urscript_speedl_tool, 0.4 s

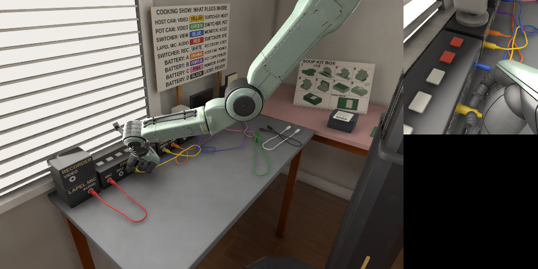R -256 610 811, -51 86 6, 61 31 73, 0, tips 21 43 129, 24 68 133, 8 54 76, -14 52 67. Base. Camera 635, 0 48 88, 100 -1 0

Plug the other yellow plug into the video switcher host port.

speedl(in_tool([-0.008, 0.001, -0.001, 0.00, 0.00, 0.00]), a=5)
rq_move(255)
set_thumb([0.000, 0.000, 0.000])
set_index([0.000, 0.000, 0.000])
set_middle([0.000, 0.000, 0.000])
set_ring([0.000, -0.002, 0.002])
set_base([0.000, 0.000, 0.000])
